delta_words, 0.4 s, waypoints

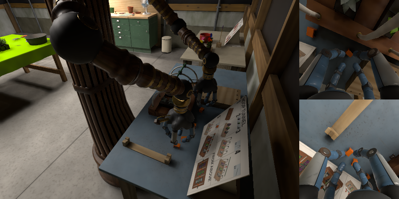R 114 634 551, 0 100 0, 43 0 90, 42, tips 0 -31 179, 31 0 179, 0 31 179, -30 0 179. L 314 636 833, 0 100 0, -71 0 71, 41, tips 0 30 179, 30 0 179, 0 -31 179, -31 0 179. Base. Camera 1510, -2 58 81, 100 4 0

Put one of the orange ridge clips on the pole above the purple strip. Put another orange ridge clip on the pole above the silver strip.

R down 33 tipaway 0 close 1t500502500i499500500m500500500r502500500 L right 1 down 32 away 1 ccw 1 close 1t500499500i499500500m500501500r501500500 B500500500
